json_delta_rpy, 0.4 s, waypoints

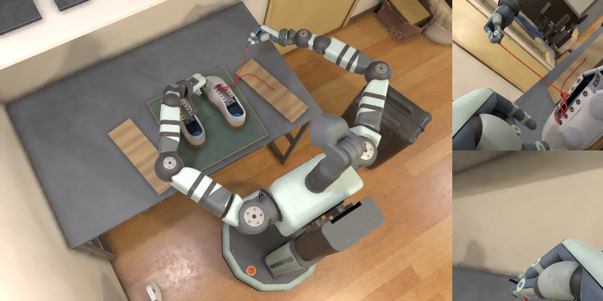R 640 -152 1031, 11 88 -46, 98 0 22, 0, tips 11 35 106, 14 42 105, 5 37 55, -8 36 48. L 608 70 920, 7 -28 -96, -33 90 -29, 9, tips 12 -24 105, 13 -55 106, 5 -36 62, -8 -34 55. Base. Camera -35 455 2260, 26 -23 -94, -52 -85 6

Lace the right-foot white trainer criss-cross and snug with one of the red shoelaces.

{"right": {"position": {"x": -16.7, "y": 6.8, "z": -73.0}, "rotation": {"roll": -10.8, "pitch": -5.5, "yaw": 13.9}, "thumb": {"thumb_x": 2.1, "thumb_y": 13.2, "thumb_z": -4.0}, "index": {"index_x": 1.5, "index_y": -9.8, "index_z": -3.8}, "middle": {"middle_x": 0.0, "middle_y": -0.3, "middle_z": 0.5}, "ring": {"ring_x": 0.0, "ring_y": 0.1, "ring_z": 0.8}}, "left": {"position": {"x": 0.0, "y": 0.2, "z": 0.0}, "grip": 0.11, "thumb": {"thumb_x": -0.2, "thumb_y": -0.4, "thumb_z": -0.6}, "index": {"index_x": -0.1, "index_y": 0.2, "index_z": 0.0}, "middle": {"middle_x": -0.1, "middle_y": 0.0, "middle_z": 0.1}, "ring": {"ring_x": 0.0, "ring_y": -0.2, "ring_z": -0.6}}, "base": {"forward": -0.1, "left": 0.0, "turn_left": 0.0}}
